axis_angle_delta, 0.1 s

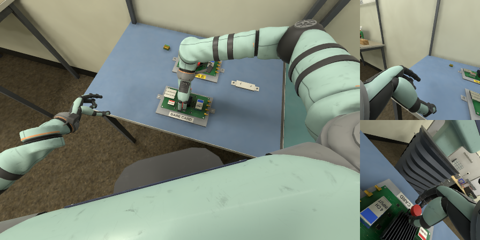R 370 -110 64, 0 0 -100, -87 49 0, 30, tips 12 18 105, 20 61 105, 5 61 105. L 401 183 130, 23 -73 -65, -95 -31 0, 42, tips 13 -2 104, 13 -77 105, 5 -36 62. Base. Head -14 63. Camera 86 -14 609, 37 -11 -92, -24 -97 2

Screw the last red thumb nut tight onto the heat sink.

right position: 0.0 0.1 0.0; rotation: -0.02 0.00 1.00 26.5; gripper: 3.0; thumb: 0.0 0.0 0.0; index: 0.0 0.0 0.0; middle: 0.0 0.0 0.0
left position: 0.0 0.0 0.0; gripper: 4.2; thumb: 0.0 0.1 0.0; index: 0.0 0.0 0.0; middle: 0.0 0.0 0.0
base: 0.0 0.0 0.0
